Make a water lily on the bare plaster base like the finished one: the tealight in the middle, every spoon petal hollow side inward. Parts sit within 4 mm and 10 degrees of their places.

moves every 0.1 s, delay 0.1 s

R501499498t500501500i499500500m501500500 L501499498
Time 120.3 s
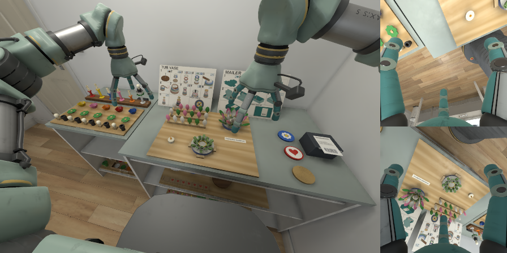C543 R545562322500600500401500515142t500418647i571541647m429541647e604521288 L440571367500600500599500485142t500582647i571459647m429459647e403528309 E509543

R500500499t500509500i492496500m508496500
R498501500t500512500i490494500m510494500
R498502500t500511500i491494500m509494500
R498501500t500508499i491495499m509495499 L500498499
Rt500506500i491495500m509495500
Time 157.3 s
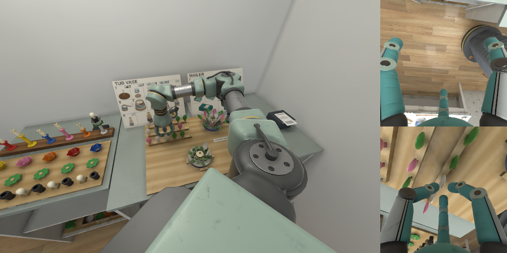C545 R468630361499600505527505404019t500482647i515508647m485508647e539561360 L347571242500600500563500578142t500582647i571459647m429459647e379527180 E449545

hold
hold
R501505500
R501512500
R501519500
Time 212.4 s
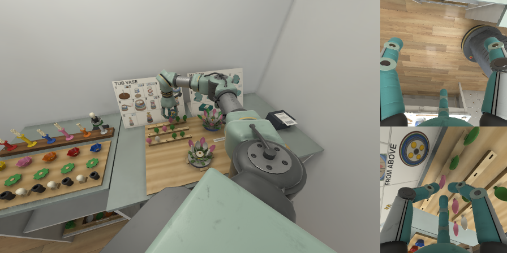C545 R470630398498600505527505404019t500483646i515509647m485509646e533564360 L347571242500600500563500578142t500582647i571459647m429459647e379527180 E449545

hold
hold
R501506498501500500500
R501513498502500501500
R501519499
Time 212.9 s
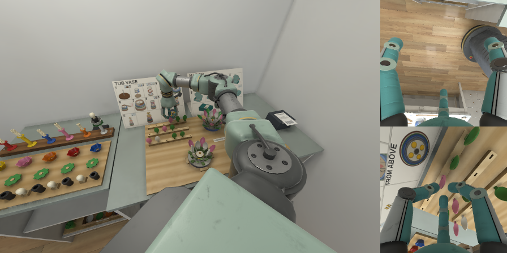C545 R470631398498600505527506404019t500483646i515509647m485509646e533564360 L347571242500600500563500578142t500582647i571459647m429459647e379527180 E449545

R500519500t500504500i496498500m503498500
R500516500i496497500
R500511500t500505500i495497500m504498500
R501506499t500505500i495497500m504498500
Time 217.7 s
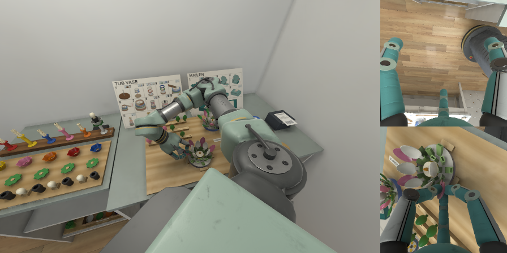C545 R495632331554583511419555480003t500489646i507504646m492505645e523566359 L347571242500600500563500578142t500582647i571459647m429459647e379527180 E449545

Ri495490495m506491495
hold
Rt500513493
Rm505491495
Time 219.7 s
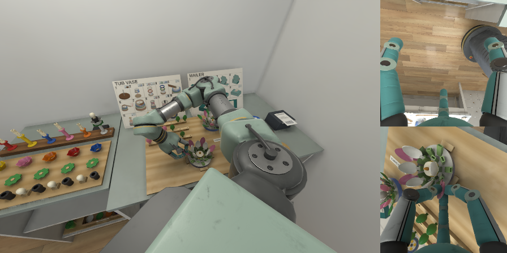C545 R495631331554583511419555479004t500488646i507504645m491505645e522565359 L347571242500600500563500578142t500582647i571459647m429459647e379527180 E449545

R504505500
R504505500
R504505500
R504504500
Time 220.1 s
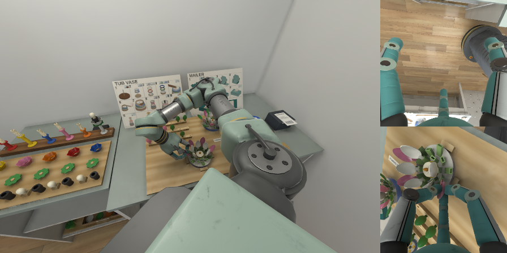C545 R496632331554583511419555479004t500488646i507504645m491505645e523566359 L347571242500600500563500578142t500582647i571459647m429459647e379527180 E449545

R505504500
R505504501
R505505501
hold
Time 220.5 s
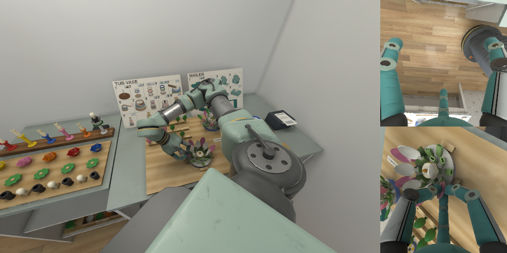C545 R497634331554583511419555479004t500488646i507504645m491505645e524567359 L347571242500600500563500578142t500582647i571459647m429459647e379527180 E449545

hold
hold
Rt500511494i497494497m504494497
Rt500505498i499496499m502497499
R501499499t500499500i501500500m499500500
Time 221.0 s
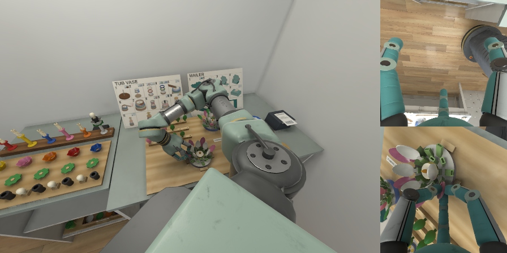C545 R497635331554583511419555479004t500488646i507504645m491505645e525568359 L347571242500600500563500578142t500582647i571459647m429459647e379527180 E449545

Rt500498500i502501500m498501500
R500497499t500497500i503501500m497501500
R497493498t500497500i504502500m496502500
R494488498
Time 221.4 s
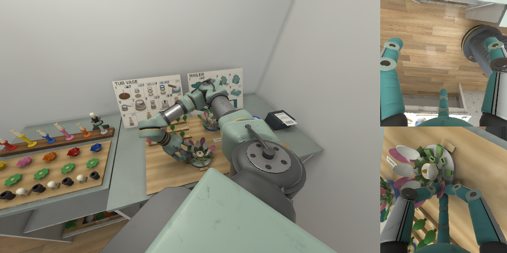C545 R497635331554583511419555479009t500485646i509506646m490506645e525568359 L347571242500600500563500578142t500582647i571459647m429459647e379527180 E449545

R490482497i504502500
R488479498499499500500i504502501m498501501
R490480502495493502500t500499500m498501501
R493485507491485503500
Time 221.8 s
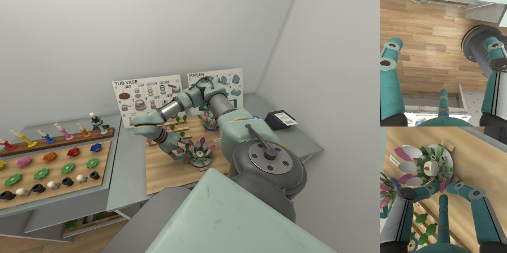C545 R494630331554583510420555478015t500483646i513508646m487508646e522565359 L347571242500600500563500578142t500582647i571459647m429459647e379527180 E449545

R497490516485475505500
R499493524481466507500
R500494536477457509500
R500495545476450510500
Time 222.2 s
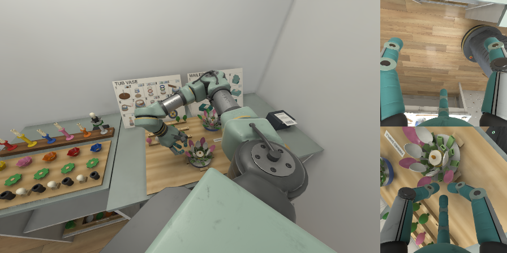C545 R492627336547588510427545448018t500483646i514508646m486508646e526560360 L347571242500600500563500578142t500582647i571459647m429459647e379527180 E449545

R501497553477445510500
R501499557479442510500
R501501554482443510500
R501502548485445510500
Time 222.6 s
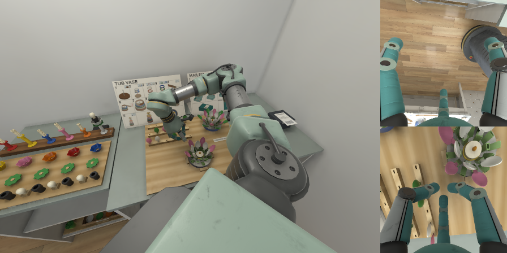C545 R491627353531595509468520407018t500483646i514508646m486508646e539554360 L347571242500600500563500578142t500582647i571459647m429459647e379527180 E449545

R501503537489452509500
R501504528493460508500
R501506519496473505500
R501508512498484503500
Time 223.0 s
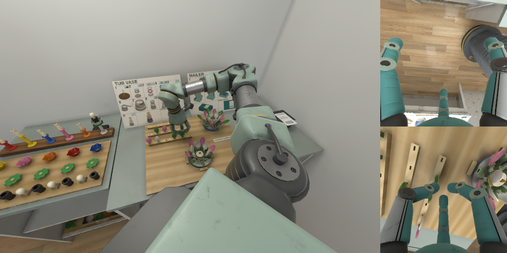C545 R491628365516598509518506402018t500483646i514508646m486508646e550553358 L347571242500600500563500578142t500582647i571459647m429459647e379527180 E449545

R501507506
hold
hold
hold
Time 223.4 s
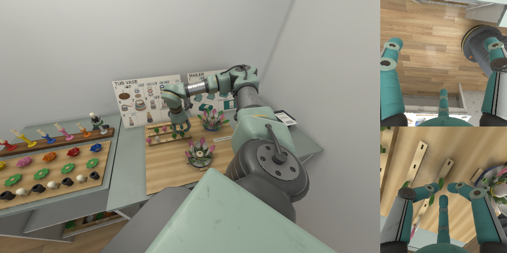C545 R491631368514599509527505404018t500483646i514508646m486508646e552554358 L347571242500600500563500578142t500582647i571459647m429459647e379527180 E449545

hold
hold
hold
R500498498
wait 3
R499506499502501500500
R498513500503502499500
R498519500
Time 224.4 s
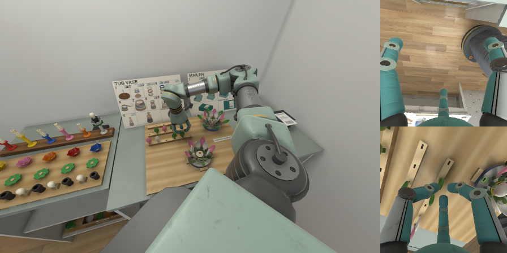C545 R491631367514599510526506404018t500483646i514508646m486508646e551555358 L347571242500600500563500578142t500582647i571459647m429459647e379527180 E449545

R499520501502502499500t500504500i497498500m503498500
R500516500t500505500i496498500m504498500
R501512500
Rt500505500i496498500m504498500
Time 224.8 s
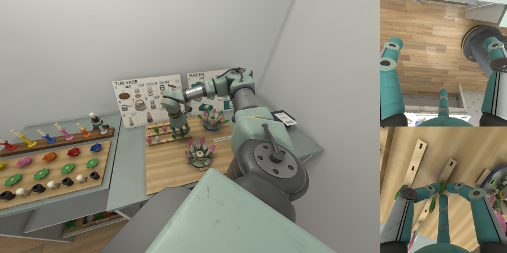C545 R490637368515598512525508403013t500485647i513507647m487507646e549557359 L347571242500600500563500578142t500582647i571459647m429459647e379527180 E449545

Rt500505500i496497500m504498500
Rt500501500i496497500m504498500
Rt500503498i496497497m504497497
Rt500508495i490494493m509494493
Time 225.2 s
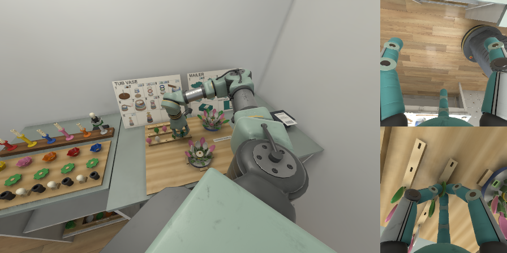C545 R490639368515598512524508403007t500489647i510506647m490506647e549558359 L347571242500600500563500578142t500582647i571459647m429459647e379527180 E449545

R501498499t500513492i486491489m514491490
R500492498t500513492
R501484498t500513493i488491492m511491492
R502479499499498501500i489491492
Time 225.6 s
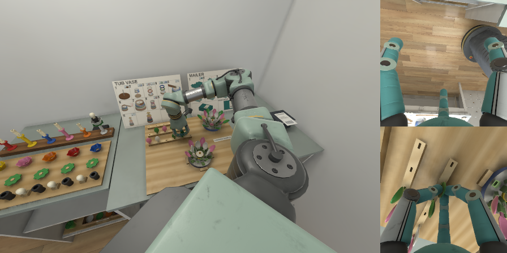C545 R490639368515598512524508403003t500489646i507505645m493505645e549558359 L347571242500600500563500578142t500582647i571459647m429459647e379527180 E449545

R505477500498496502500
R510479503495488505500i489490492
R516483505492480508500
R524486508489469513500
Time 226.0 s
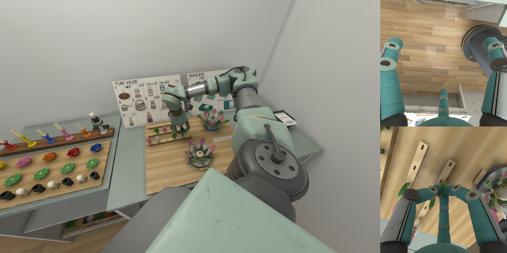C545 R491632368513599511528507404003t500489646i507505645m493505645e552556358 L347571242500600500563500578142t500582647i571459647m429459647e379527180 E449545

R530488508488461518500
R537489508489456522500
R542491506490453525500i490490492m510490493
R545493503494453527500
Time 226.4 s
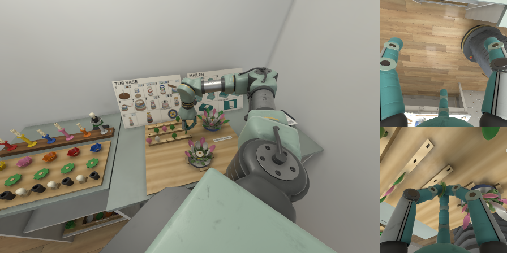C545 R499629370494600499561503421003t500489646i507505645m493505645e570556352 L347571242500600500563500578142t500582647i571459647m429459647e379527180 E449545

R546495500497454528500
R546498496500457529500
R545500493502459530500e539506468
R543503490504461530500i490489493m509490493e532508471
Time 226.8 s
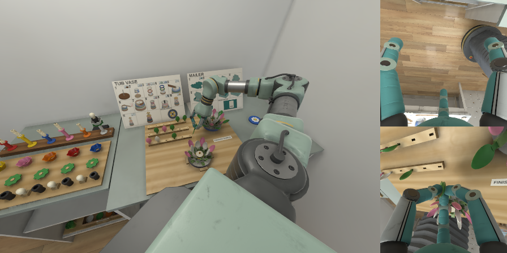C545 R512627371469594483589522459003t500489646i507505645m493505645e588557342 L347571242500600500563500578142t500582647i571459647m429459647e378527180 E449545

R540504487507462532500
R537506485509464533500
R534508482510466534500
R530510481512468536500
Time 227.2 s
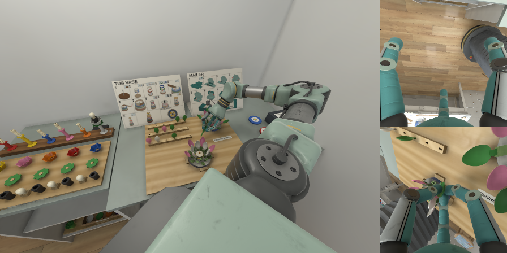C545 R525628367449581470585553499003t500489646i507505645m493504645e599560332 L347570242500600500563500578142t500582647i571459647m429459647e378527181 E449545

R525510480513471534500
R519511480513477530500i491489492m509490493e504511494
R513510481510484522500
R505510482506490513500
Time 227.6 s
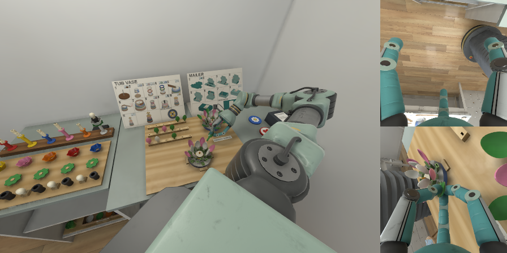C545 R533632361433563460555578531003t500489646i507505645m493504645e602562329 L347571242500600500563500578142t500582647i571459647m429459647e378527181 E449545

R500508486
R498505491
hold
Ri492489493m508490494
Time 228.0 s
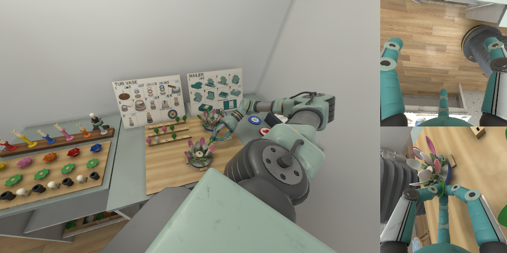C545 R534635357430557457543582539003t500488646i507504645m493504645e602565328 L347571242500600500563500578142t500582647i571459647m429459647e378528181 E449545

R500499498
hold
hold
R500500497501500501500
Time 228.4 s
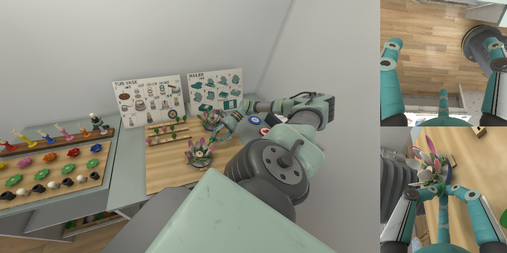C545 R534636356430557457543582539003t500488646i507504645m493504645e602565328 L347571242500600500563500578142t500582647i571459647m429459647e378528181 E449545

R499501496
R498502495502500502500
R497502495
R497502495t500515492i493489493m507490494
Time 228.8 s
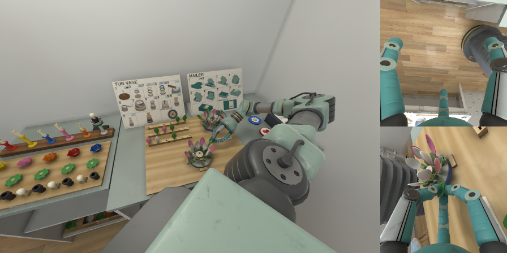C545 R534636356430557457542582540003t500488646i507504645m493504645e603565327 L347571242500600500563500578142t500582647i571459647m429459647e378528181 E449545

R497502495500500500500
R497502495
R496503495
R496503495
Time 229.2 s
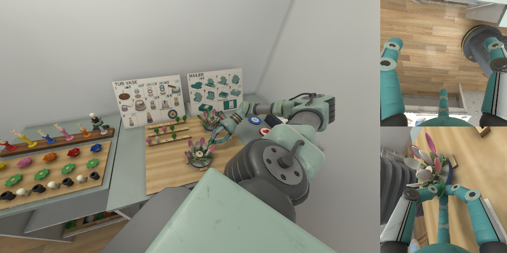C545 R533638354429557458542582540003t500488646i507504645m493504645e603565327 L347571242500600500563500578142t500582647i571459647m429459647e378528181 E449545

R496503495
R497502495
R497502495i494488494
hold
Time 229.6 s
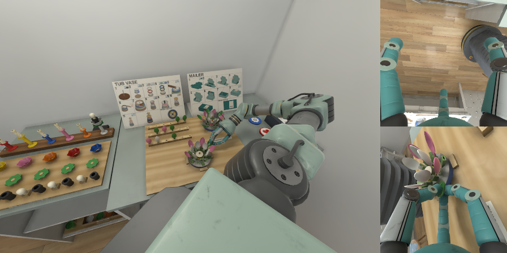C545 R532639353429557458542582540003t500488646i507504645m493504645e603566327 L347571242500600500563500578142t500582647i571459647m429459647e378528181 E449545

R499500497
hold
Rm506490495
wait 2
Rt500509496i496494497m503495497
R500498499t500501500i500499500m500499500
Rt500499500i501501500m499501500
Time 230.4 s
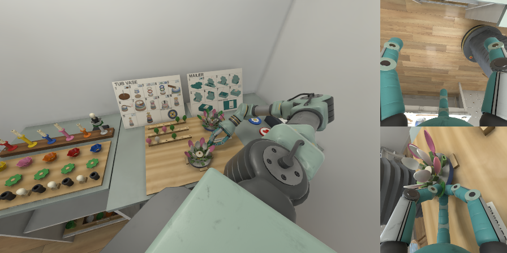C545 R531639353429557458542582540003t500488647i508504645m493504645e602566327 L347571242500600500563500578142t500582647i571459647m429459647e378528181 E449545

R501497500t500497500i503501500m498501500
R503494502t500497499i504501499m496502499
R507490506t500497500i504501500m496502500
R511485510i503502500m496502500
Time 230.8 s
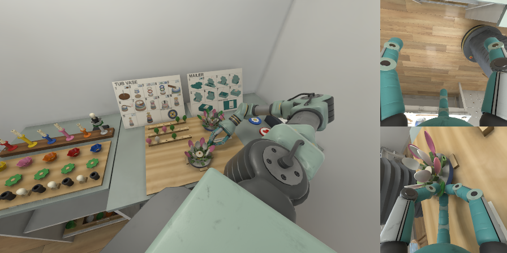C545 R532639353429557458542582540009t500485647i510506645m490506645e603565327 L347571242500600500563500578142t500582647i571459647m429459647e378528181 E449545

R512481514499502499500i503502501m496502501
R506479516496506495500t500499500i503502501
R497478518491512489500m498501501
R487477521485520482500
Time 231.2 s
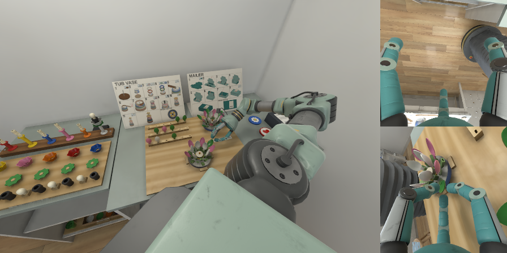C545 R535633358429558459545581537016t500483647i514508646m486508646e603564327 L347571242500600500563500578142t500582647i571459647m429459647e378528181 E449545

R478476526480527477500m499501501e492492510
R469475534477534474500
R461475542476539472500
R452478551474544472500
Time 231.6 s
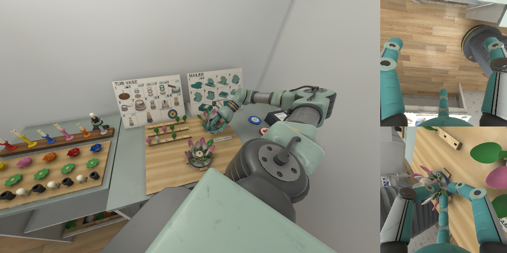C545 R528626368434567466570571503018t500483647i514508646m485509647e601561330 L347571242500600500563500578142t500582647i571459647m429459647e378527181 E449545

R446482556474548472500
R443490558475551473500
R443496557476552474500
R449503551479552477500
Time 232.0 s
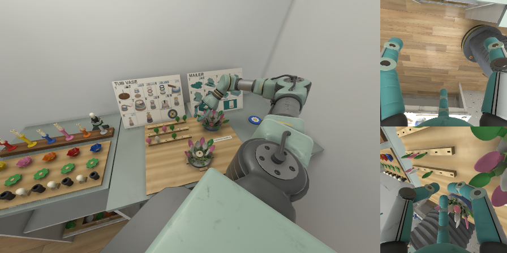C545 R511622386442579477575540448018t500483647i515508646m485509647e588558342 L347571242500600500563500578142t500582647i571459647m429459647e378527181 E449545

R456508543481550480500e443494532
R465512534486544484500e452495524
R473514526489537488500e459496519
R481516518493525492500
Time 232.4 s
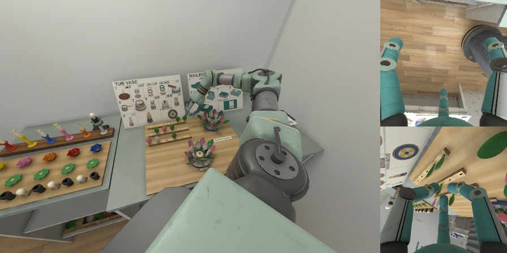C545 R497626400452587489543512410018t500483647i515508646m485509647e571557352 L347571242500600500563500578142t500582647i571459647m429459647e379527180 E449545

R488516511
R494511506499506498500
hold
hold
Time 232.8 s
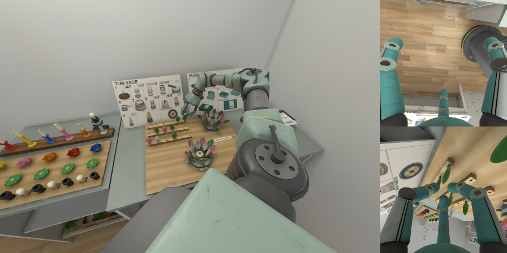C545 R494631404455589492527505404018t500483647i515508646m485509647e562557355 L347571242500600500563500578142t500582647i571459647m429459647e379527180 E449545

hold
hold
hold
R501505499501500501500
R501512499502500501500
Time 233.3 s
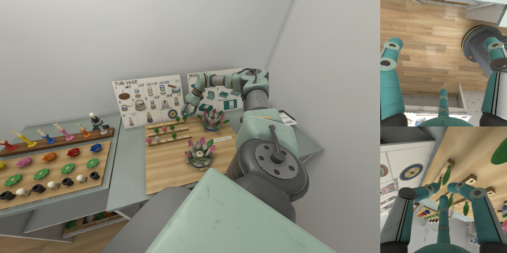C545 R493631405455589493527506404018t500483647i515508646m485509647e562557355 L347571242500600500563500578142t500582647i571459647m429459647e378527180 E449545

R502518499
R501519499t500505500i497499500m504498500
R500516499i496498500m504497500
R500511499t500505500m504497500
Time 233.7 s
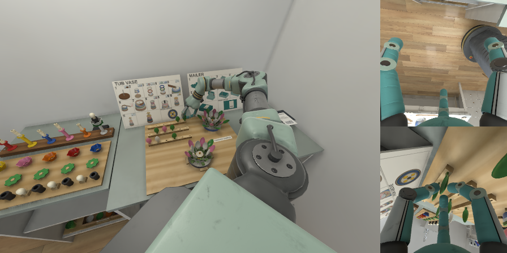C545 R494637405455589494527507404015t500485647i514508646m486508647e562559355 L347571242500600500563500578142t500582647i571459647m429459647e378527180 E449545

R500506499t500505500i496498500m505497500
Rt500505500i496498500m505497500
Rt500503499i497498499m504498498
Rt500507495i492494494m509494493
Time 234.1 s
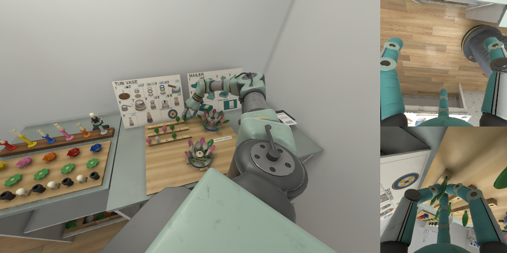C545 R494639405454589494527507404007t500489648i510507647m490506648e561560356 L347571242500600500563500578142t500582647i571459647m429459647e378527180 E449545

Rt500512492i487491490m514490489
R500497499t500513492i486490490
R500490498t500514493i489491493m511491493
R501481497t500514493i491491494
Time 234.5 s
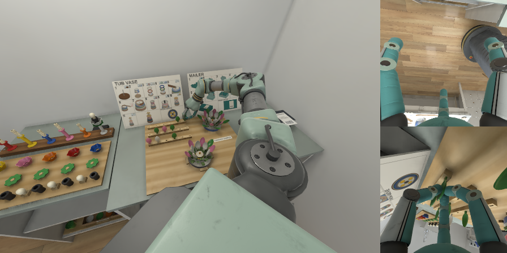C545 R494639405455589494527507404003t500489646i506505644m494505645e560560356 L347571242500600500563500578142t500582647i571459647m429459647e378527180 E449545

R506471493501498501500m510490493
R513464489502495503500
R525462481504488507500
R537464473507482510500
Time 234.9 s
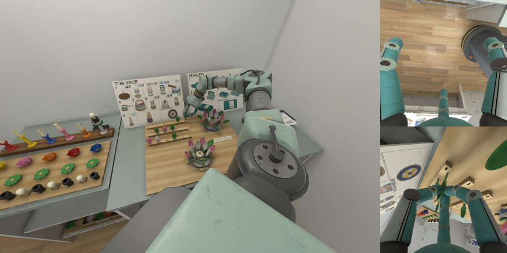C545 R496631403453588494529509405003t500489646i506505644m494505645e565558354 L347571242500600500563500578142t500582647i571459647m429459647e379527180 E449545

R550467461510476513500
R557471450511474515500i492490494m509489493
R561476441512473516500e571510446
R561481436512475516500e569514439
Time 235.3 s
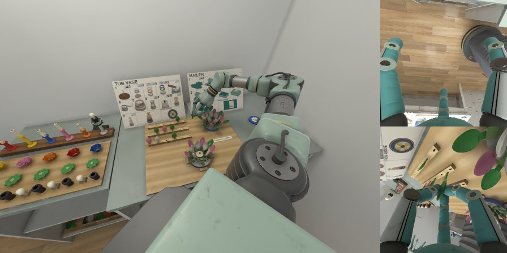C545 R511621391444582490550524416003t500489647i507505644m493505645e584557344 L347571242500600500563500578142t500582647i571459647m429459647e378527180 E449545

R559488431513476516500e564516433
R557493428513477516500e557517429
R554499426514478516500e550515426
R551504424515478516500i493490494m508489493e542516425
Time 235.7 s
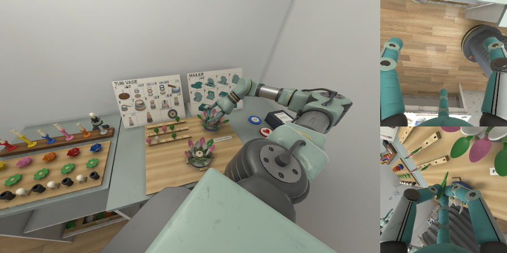C545 R530617370433573485563545437003t500488647i506505645m493505645e606562324 L347571242500600500563500578142t500582647i571459647m429459647e378527181 E449545

R546512422516478517500e535519423
R540518423517478518500e527521425
R529524429518479519500e518525433
R518528438518481518500e510527444
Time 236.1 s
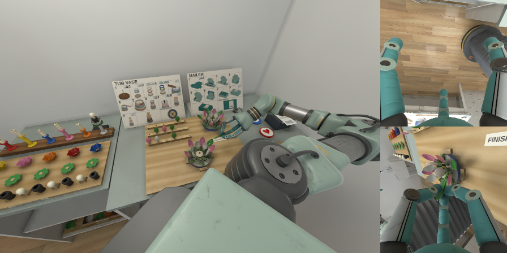C545 R544620346425563480565566462003t500488647i507505645m493505645e619568299 L347571242500600500563500578142t500582647i571459647m429459647e378527181 E449545

R504532452514485514500t500515491i494490494m507488493
R493533466510490510500
R486528481
R484521491
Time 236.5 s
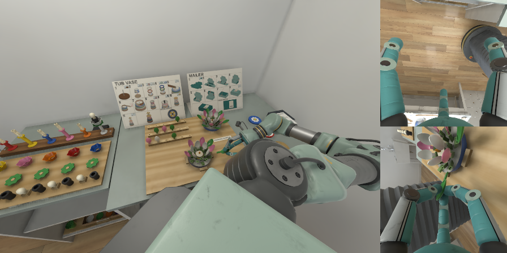C545 R546631331419553477558580483003t500488647i507504644m493504645e621576284 L347571243500600500563500578142t500582647i571459647m429459647e378527182 E449545

R489512497i495490495m506489494
R494505499
hold
hold
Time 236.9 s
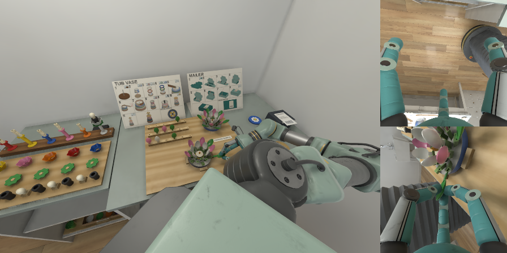C545 R542635330418553476557581484003t500488647i507504644m493504645e620580284 L347571243500600500563500578142t500582647i571459647m429459647e378527181 E449545

hold
Rt500516491i496490495
R499499500500499500500
R498500501501498500500
R497502502501497500500
R496503502
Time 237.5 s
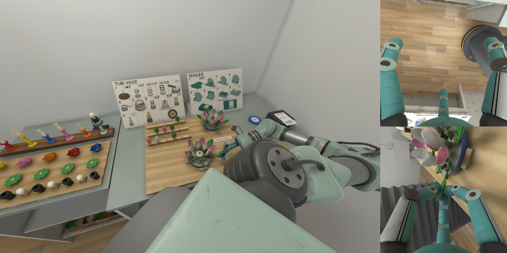C545 R542635330419553476557581484003t500488647i507504644m493504645e620580285 L347571242500600500563500578142t500582647i571459647m429459647e378527181 E449545

R496503501
R496503501
R496503500
R495503500
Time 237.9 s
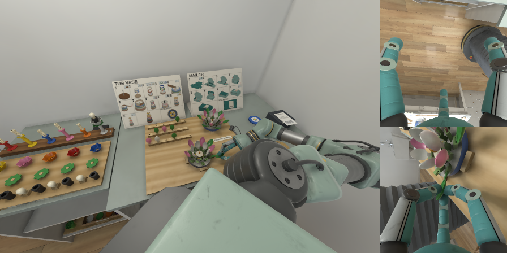C545 R540636331419553474557581486003t500488647i507504644m493504645e619581287 L347571242500600500563500578142t500582647i571459647m429459647e378527181 E449545

R495503500
R495503500
R495503501t500517491i497490496m505489495
R496503501
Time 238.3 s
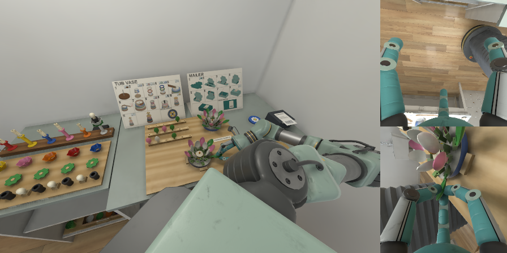C545 R539638331419553474557581486003t500488647i507504644m493504645e619582288 L347571243500600500563500578142t500582647i571459647m429459647e378527181 E449545

R496502500
hold
hold
R500499499
